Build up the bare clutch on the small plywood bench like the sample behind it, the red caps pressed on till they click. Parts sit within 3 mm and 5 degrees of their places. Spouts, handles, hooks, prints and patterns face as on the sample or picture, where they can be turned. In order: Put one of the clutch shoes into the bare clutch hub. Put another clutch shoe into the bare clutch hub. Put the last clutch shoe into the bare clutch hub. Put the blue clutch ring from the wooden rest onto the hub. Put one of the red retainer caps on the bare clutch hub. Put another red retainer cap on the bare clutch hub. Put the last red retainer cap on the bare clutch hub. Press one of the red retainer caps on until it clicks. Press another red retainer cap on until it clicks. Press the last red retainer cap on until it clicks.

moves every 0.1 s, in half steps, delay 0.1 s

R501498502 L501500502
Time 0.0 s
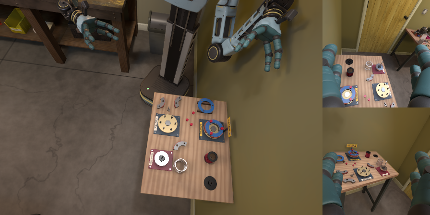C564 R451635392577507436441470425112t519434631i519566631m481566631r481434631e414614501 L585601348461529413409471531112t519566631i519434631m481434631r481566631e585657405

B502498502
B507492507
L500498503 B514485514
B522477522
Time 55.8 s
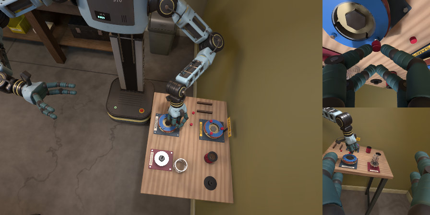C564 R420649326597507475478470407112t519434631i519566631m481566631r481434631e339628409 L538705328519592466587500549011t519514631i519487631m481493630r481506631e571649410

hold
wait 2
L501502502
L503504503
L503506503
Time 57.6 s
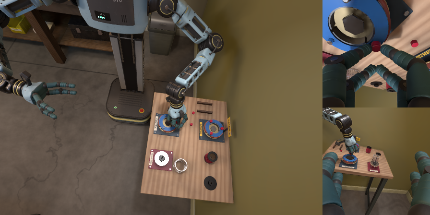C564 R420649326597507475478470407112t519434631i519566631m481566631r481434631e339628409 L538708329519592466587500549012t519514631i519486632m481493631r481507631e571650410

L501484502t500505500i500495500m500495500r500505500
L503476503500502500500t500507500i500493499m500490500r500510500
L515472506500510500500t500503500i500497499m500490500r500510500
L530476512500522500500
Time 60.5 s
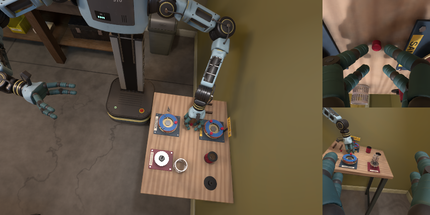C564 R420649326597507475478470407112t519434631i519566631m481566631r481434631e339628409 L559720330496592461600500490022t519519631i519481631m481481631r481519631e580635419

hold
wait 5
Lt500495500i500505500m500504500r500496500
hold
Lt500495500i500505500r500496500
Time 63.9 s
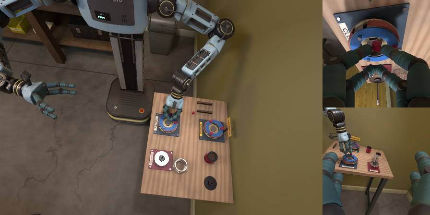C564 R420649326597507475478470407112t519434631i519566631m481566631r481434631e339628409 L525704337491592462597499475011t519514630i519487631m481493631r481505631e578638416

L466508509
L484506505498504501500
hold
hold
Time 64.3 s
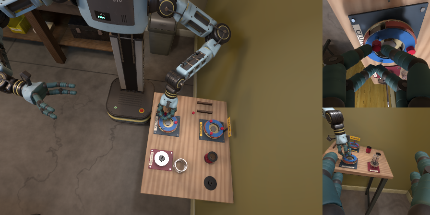C564 R420649326597507475478470407112t519434631i519566631m481566631r481434631e339628409 L521705338489592462596500473011t519514630i519487631m481493631r481505631e577641416

L500500503500500500500
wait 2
L501498502502500499500
L502500499509500498500
L500502497516500495500
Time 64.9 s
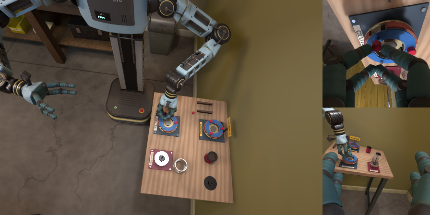C564 R420649326597507475478470407112t519434631i519566631m481566631r481434631e339628409 L521705338490593464596500473011t519514630i519487631m481493631r481505631e577642415

L499504496519500495500
L497506497517500496500
L499506498
L498506501
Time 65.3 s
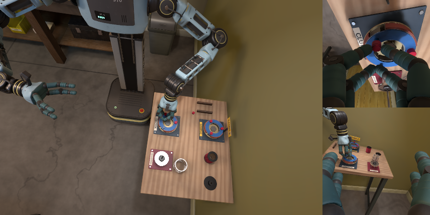C564 R420649326597507475478470407112t519434631i519566631m481566631r481434631e339628409 L521706338492596473596501473011t519514630i519487631m481493631r481505631e574646412

L500506503
L500508503
L500508503
L500508503
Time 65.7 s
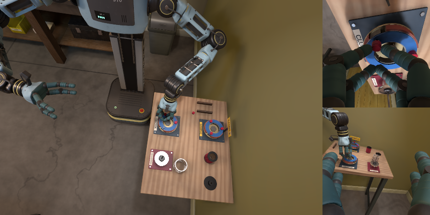C564 R420649326597507475478470407112t519434631i519566631m481566631r481434631e339628409 L521707338492596474596501473011t519514630i519487631m481493631r481505631e573647412

L501506502
hold
hold
L500502500
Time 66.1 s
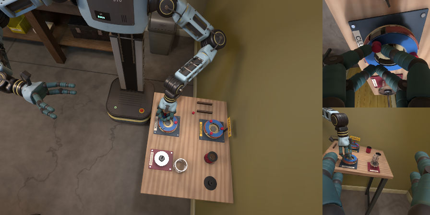C564 R420649326597507475478470407112t519434631i519566631m481566631r481434631e339628409 L521708338492596474596501473011t519513630i519487630m481493631r481505631e573647412

hold
hold
Lt500499500i500502500m500502499r500497499
L501498502t500499500i500500499m500499500r500499500
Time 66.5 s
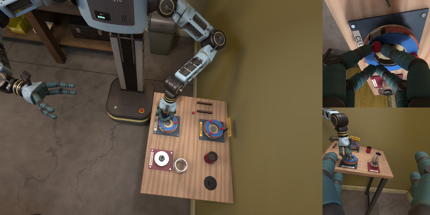C564 R420649326597507475478470407112t519434631i519566631m481566631r481434631e339628409 L521708338492596474596501473011t519514630i519487630m481493631r481505631e573647411

L500496503t500502500i500498500m500498500r500502500
L500492503t500504500i500496500m500496500r500504500
L500486503t500507500i500494500m500490500r500512500
L504478502500502500500t500505500i500495500r500512500
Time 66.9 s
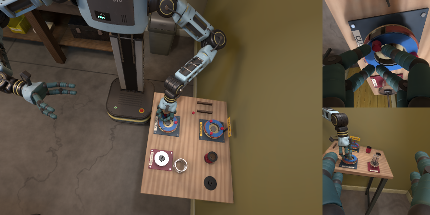C564 R420649326597507475478470407112t519434631i519566631m481566631r481434631e339628409 L521707338492596473596501473019t519518631i519483631m481488631r481509631e573647412

L525474508497508500500t500501500i500498500
L552474517496518501500
L581482527493528504500
L603490532491534505500
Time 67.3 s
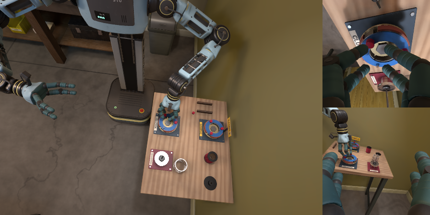C564 R420649326597507475478470407112t519434631i519566631m481566631r481434631e339628409 L527704340489595472594501465022t519519631i519481631m481481631r481518631e578637415

L616500535489538506500
L620506536489540506500
L620514534488540504500
L616520529488536504500
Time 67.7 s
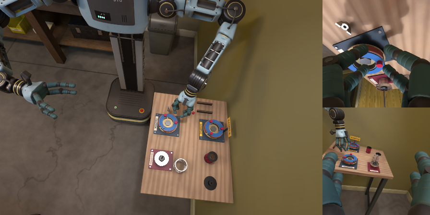C564 R420649326597507475478470407112t519434631i519566631m481566631r481434631e339628409 L543705345480594471585502448022t519519631i519481631m481481631r481519631e582617420

L603532525488532504500
L582540521491528505500
L555542517493524504500
L530540512496518501500
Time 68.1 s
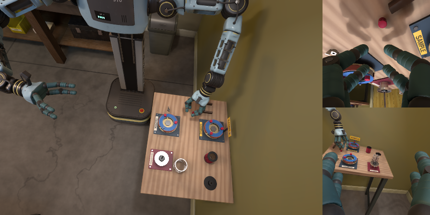C564 R420649326597507475478470407112t519434631i519566631m481566631r481434631e339628409 L560711349472591470574501432022t519519631i519481631m481481631r481519631e582609422

L513528507497512500500
L504514505
hold
hold
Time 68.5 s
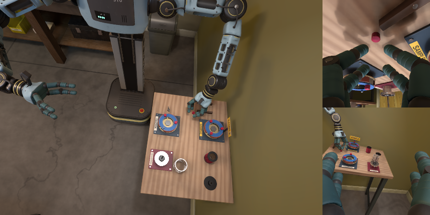C564 R420649326597507475478470407112t519434631i519566631m481566631r481434631e339628409 L562714349470591470570500429022t519519631i519481631m481481631r481519631e583612422

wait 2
L498504501
L497510503
L497518503
L498520504500500503500
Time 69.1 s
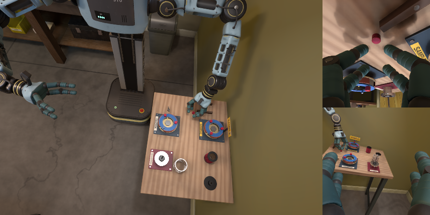C564 R420649326597507475478470407112t519434631i519566631m481566631r481434631e339628409 L562716349470591470570500428022t519519631i519481631m481481631r481519631e583614422

L500520503
L500516503
L498512501
hold
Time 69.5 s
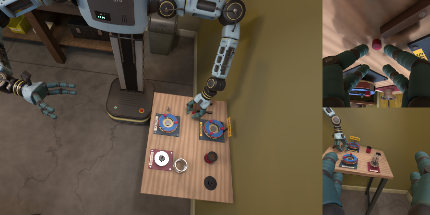C564 R420649326597507475478470407112t519434631i519566631m481566631r481434631e339628409 L562719350469590471570501428022t519519631i519481631m481481631r481519631e583616421

hold
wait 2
Lt500496501i500504501m500505500r500495500
hold
Lt500496500i500504500m500505500r500495500
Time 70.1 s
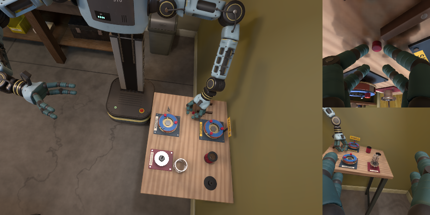C564 R420649326597507475478470407112t519434631i519566631m481566631r481434631e339628409 L562720349469590470570501428019t519517631i519482631m481483631r481517631e583617421

Lt500494500i500505500m500505500r500495500
Lt500494500i500506500m500505500r500495500
Lt500499500i500501500m500505500r500495500
Lm500505500r500495500
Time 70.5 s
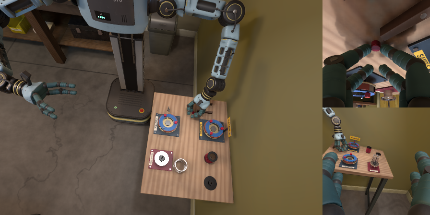C564 R420649326597507475478470407112t519434631i519566631m481566631r481434631e339628409 L562719349469590470570500428012t518513632i519485632m481489631r481511631e583617421

Li500500499m500505500r500495500
Lm500505500r500495500
Lt500496498i500506498m500503498r500497498
Lt500495498i500509497m500504497r500496497
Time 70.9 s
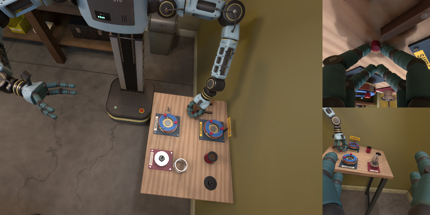C564 R420649326597507475478470407112t519434631i519566631m481566631r481434631e339628409 L561719349469590470570501428013t518514631i519484631m481493631r481507632e583617421

Lm500504497r500495497
L500492503t500496499i500507498r500496498
L500480503m500503499r500497499
L496462498499498498500
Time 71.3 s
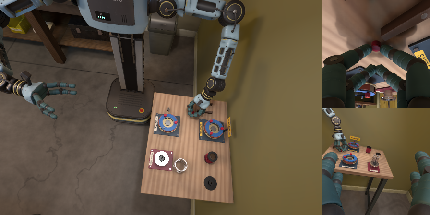C564 R420649326597507475478470407112t519434631i519566631m481566631r481434631e339628409 L562719350469590470570501428011t518513631i519486631m481493630r481506630e583616421

L488442494499494498500
L468428482500490500500
L444420469500488500500
L418428453500486500500
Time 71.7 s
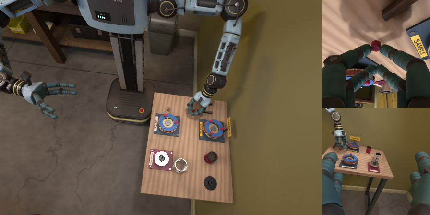C564 R420649326597507475478470407112t519434631i519566631m481566631r481434631e339628409 L559710348471590469572500431011t518513631i519486631m481493630r481507630e582611422

L401442442500484500500
L389458433500484500500
L388472429500482500500
L389482428497482500500
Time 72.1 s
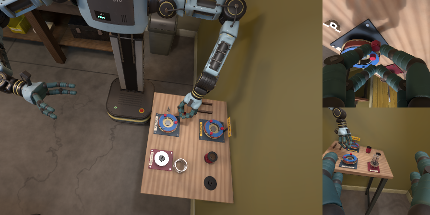C564 R420649326597507475478470407112t519434631i519566631m481566631r481434631e339628409 L543701338473591468577501437011t518513631i519486631m481493630r481507630e582614420

L394494429497480500500
L399504436497482500500
L410512444499486498500
L429518460499490498500
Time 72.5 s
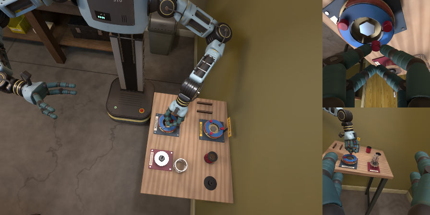C564 R420649326597507475478470407112t519434631i519566631m481566631r481434631e339628409 L525701326477591465584500446011t518513631i519486631m481493630r481507630e575644412

L453522474499492498500
L473520486
L488514494
hold
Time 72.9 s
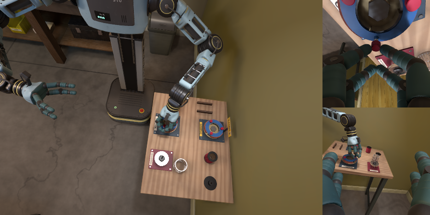C564 R420649326597507475478470407112t519434631i519566631m481566631r481434631e339628409 L518704322479591464586500449011t518513631i519486631m481493630r481507630e570651407

hold
L500500503
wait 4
L503500503
hold
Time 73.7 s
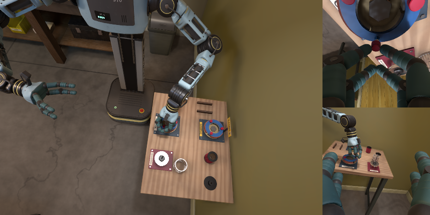C564 R420649326597507475478470407112t519434631i519566631m481566631r481434631e339628409 L518705322479591464586500449011t518513631i519486631m481493630r481507630e570651407

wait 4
L500500500
L500502500
L500504500
L500506500
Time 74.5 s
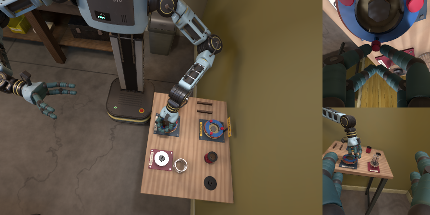C564 R420649326597507475478470407112t519434631i519566631m481566631r481434631e339628409 L519705322479591464586500449011t518513631i519486631m481493630r481507630e569651407

L498508501
L500508503
L500508503
L501506502
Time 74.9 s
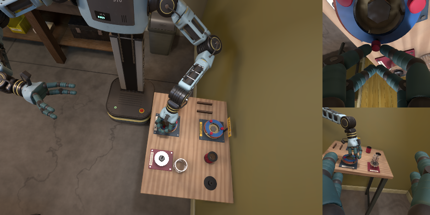C564 R420649326597507475478470407112t519434631i519566631m481566631r481434631e339628409 L518707321479591464586500449011t518513631i519486631m481493630r481507630e569652407

L501504502
hold
L500500503
hold
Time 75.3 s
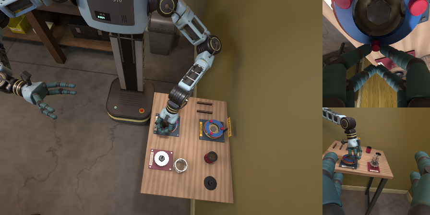C564 R420649326597507475478470407112t519434631i519566631m481566631r481434631e339628409 L519708321479591464586500449011t518513631i519486631m481493630r481507630e569652407

hold
Lt500498499i500504499m500502499r500498499
L500496503t500499500i500499500m500501500r500501500
Lt500502500i500498500m500498500r500502500
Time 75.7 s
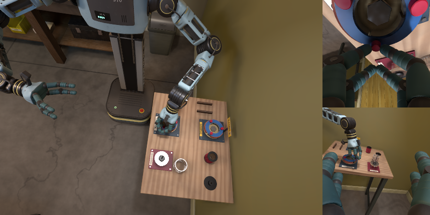C564 R420649326597507475478470407112t519434631i519566631m481566631r481434631e339628409 L519708321479591464586500449011t518513631i519486631m481493630r481507630e569652407

L501494502t500504500i500496500m500495500r500504500
L501492502t500507500i500494500m500490500r500509500
L501488502t500505500i500497500
L500484503t500502500i500500499r500507500
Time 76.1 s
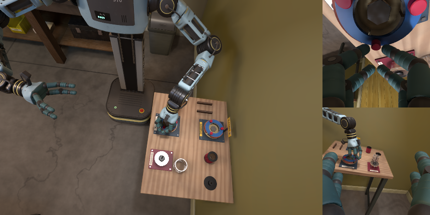C564 R420649326597507475478470407112t519434631i519566631m481566631r481434631e339628409 L519707321479591464586500449021t518518631i519481632m481487630r481512631e569651407

L498480501m500496501
L498484501t500499500
hold
hold
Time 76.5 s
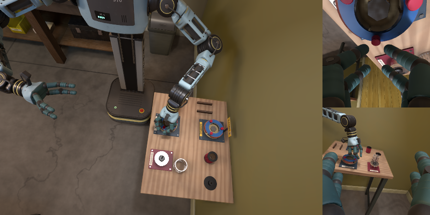C564 R420649326597507475478470407112t519434631i519566631m481566631r481434631e339628409 L519704321479591464586499449021t518519631i519482631m481483631r481517631e570651407

hold
hold
Lt500495500i500504501m500506500r500496501
hold
Lt500495500i500504500m500506500r500496500
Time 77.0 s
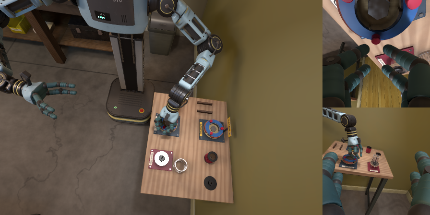C564 R420649326597507475478470407112t519434631i519566631m481566631r481434631e339628409 L519704321479591464586500449015t518515631i519484631m481485631r481515631e570651407

Lt500495500i500506500m500506500r500494500
Lt500495500i500506500m500506500r500494500
Lt500495500m500506500
Lt500495500i500506500m500506500r500494500
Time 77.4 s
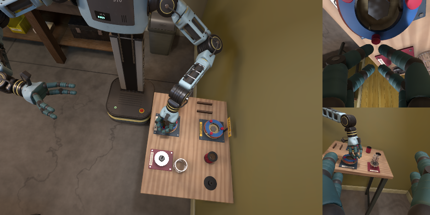C564 R420649326597507475478470407112t519434631i519566631m481566631r481434631e339628409 L519704321479591464586500449003t518509631i519490631m481492632r481510631e570651407

Lt500495500i500506500r500495500
L500502503t500497499i500506498m500505498r500494498
L500508503t500493497i500511495m500511495r500489495
L500516503t500496498i500507497m500507497r500493497
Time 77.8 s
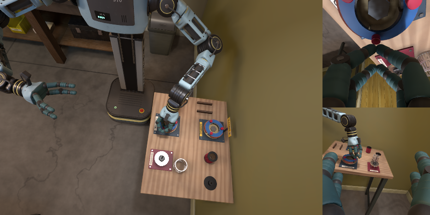C564 R420649326597507475478470407112t519434631i519566631m481566631r481434631e339628409 L519705321479591464586500449000t518506631i519494631m481494632r481507632e569651407

L498520501
L498520501
L498526501501500502500t500493497i500510496m500511495r500489495
L499530498t500490496i500513494m500515493r500485493
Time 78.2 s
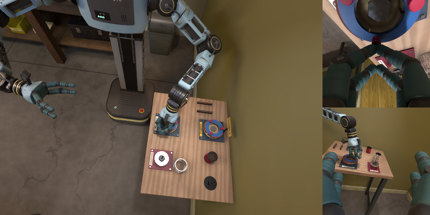C564 R419649326597507475478470407112t519434631i519566631m481566631r481434631e339628409 L518705321479591463586499449000t518506631i519494631m481494632r481507631e569651407

L499532498501500502500
L500526500i500513494
L500518500
L501506502
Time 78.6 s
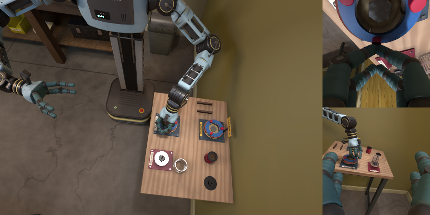C564 R419649327597507475478470407112t519434631i519566631m481566631r481434631e339628409 L518706322479591464586499449000t518506630i519495630m481495632r481506631e569652407

L503494503
L511484507498498501500
L524476514498492501500
L545474523498486501500
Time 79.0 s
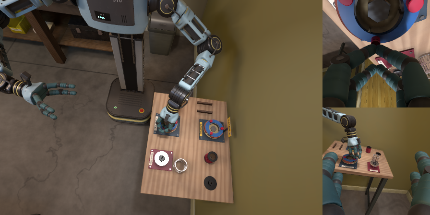C564 R420649325597507475478470407112t519434631i519566631m481566631r481434631e339628409 L520705322479591464587500450000t518505631i519494631m481495632r481506631e570650408

L569482534498478501500
L577496535500476500500
L572510532500478500500
L552514522500484500500
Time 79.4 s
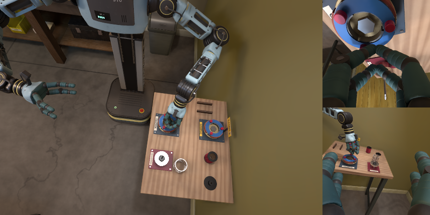C564 R420649326597507475478470407112t519434631i519566631m481566631r481434631e339628409 L530703326483591461591500459000t518505631i519494631m481495632r481506631e576643413

L529512513
Lt500497499i500506498m500506497r500494497
Lt500498499i500505498m500505497r500495497
hold
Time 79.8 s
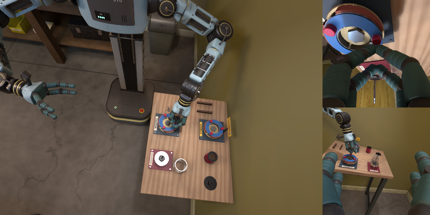C564 R420649326597507475478470407112t519434631i519566631m481566631r481434631e339628409 L535705328485591461593500464000t518506631i519493631m481494631r481507631e578639416

hold
L501504504
L501510504i500505498m500505498r500495498
L500516503t500498499
L498518501
L500524500t500495497i500509495m500509495r500490495
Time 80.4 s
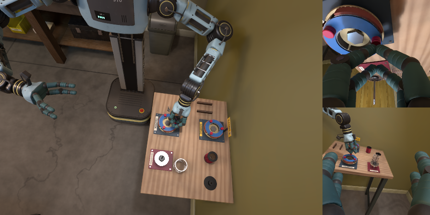C564 R420649326597507475478470407112t519434631i519566631m481566631r481434631e339628409 L535705328485591460593500464000t518506631i519494631m481494631r481507631e578639416

L500530500t501491496i500513494m500514493r500486494
L502530499
Lr500486494
L503522500
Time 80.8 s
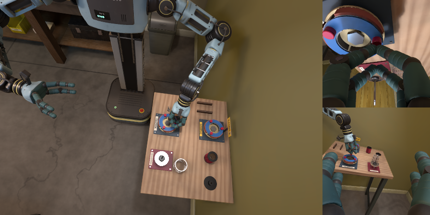C564 R419649327597507475478470407112t519434631i519566631m481566631r481434631e339628409 L534706328485591460593499464000t518506630i519494630m481495631r481506631e577640416

L503514503i500512495r500487494
L503500503i500513494m500514493r500486493
L502488506
L490480513
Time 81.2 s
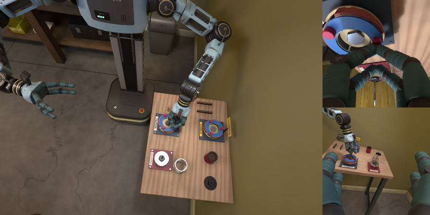C564 R419649326597507475478470407112t519434631i519566631m481566631r481434631e339628409 L534706328485591461593500464000t518505630i519494630m481495631r481506631e578640416

L473474524
L449478542500500500500t500491496
L434488551
L434502549i500514494
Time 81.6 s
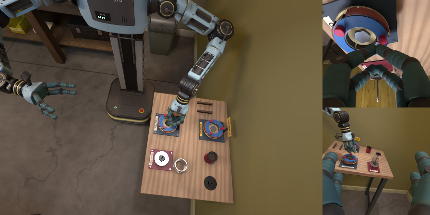C564 R420649326597507475478470407112t519434631i519566631m481566631r481434631e339628409 L530703332485591461593500464000t519505630i519494630m481495631r481506631e579637417

L445514540
L465514526i500514494
Lt500494498i500510496m500511496r500490496
L494502508t500498499i500505498m500505498r500495498
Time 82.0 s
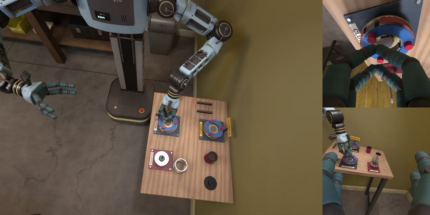C564 R420649326597507475478470407112t519434631i519566631m481566631r481434631e339628409 L521704338485591461593500465000t519505630i519494631m481495631r481506631e578640417

Li500504498
L500500503
Lr500495498
Lt500498499
Lm500505497
L498504501i500504498r500496497
L498508501
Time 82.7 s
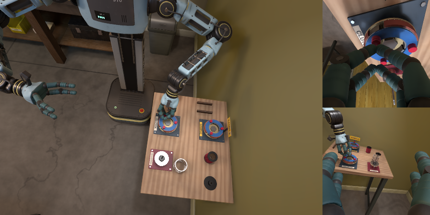C564 R420649326597507475478470407112t519434631i519566631m481566631r481434631e339628409 L521705338485591461593500464000t519506631i519494631m481494631r481506631e578640417

L498514501
L500518500m500504498r500496498
L500522500t500496498i500506497m500507497r500493497
L499528498t500493497i500511495m500512495r500488495
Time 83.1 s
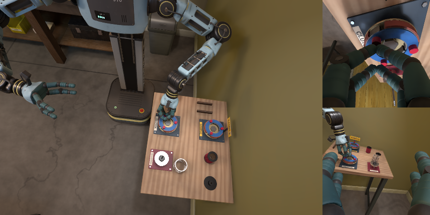C564 R420649326597507475478470407112t519434631i519566631m481566631r481434631e339628409 L521706338485591461593500464000t518506630i519494630m481494631r481507631e577641417

L499528498t500491497i500513495m500514494r500486494
Li500513495
L502522499
L503512500r500486494
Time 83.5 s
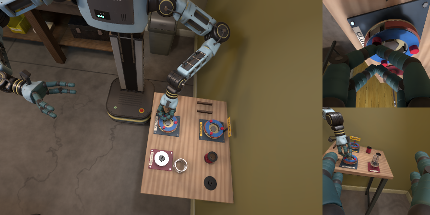C564 R419649327597507475478470407112t519434631i519566631m481566631r481434631e339628409 L521706338486591461593499464000t518506630i519494630m481495631r481506631e577642417

L501500502i500512495m500513494
L503490503t501491497i500514495m500514494
L503488503
L501488504i500514494m500514493
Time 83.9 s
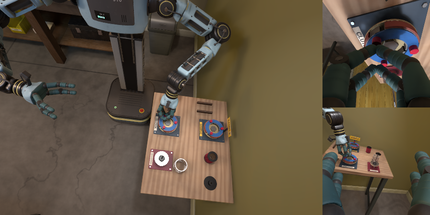C564 R420649325597507475478470407112t519434631i519566631m481566631r481434631e339628409 L521706338485591462593500464000t518505631i519494631m481495631r481506631e578641417

Lr500486493
Lt500491496
Lm500514493
hold
